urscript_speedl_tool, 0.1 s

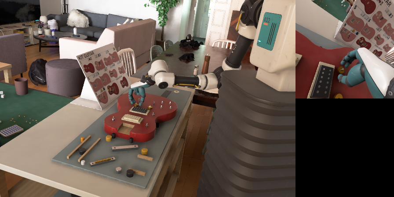R -10 532 1171, 1 100 1, -84 0 55, 28, tips 15 25 124, 24 68 125, 7 68 125, -10 40 66, -22 39 59. Base. Camera 604, 3 40 92, 100 -9 0

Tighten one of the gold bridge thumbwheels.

speedl(in_tool([-0.006, 0.004, 0.004, 0.07, 0.03, -1.88]), a=5)
rq_move(184)
set_thumb([0.000, 0.000, 0.000])
set_index([0.000, 0.000, 0.000])
set_middle([0.000, 0.000, 0.000])
set_ring([0.000, 0.000, 0.000])
set_little([0.000, 0.000, 0.000])
set_base([0.000, 0.000, 0.00])
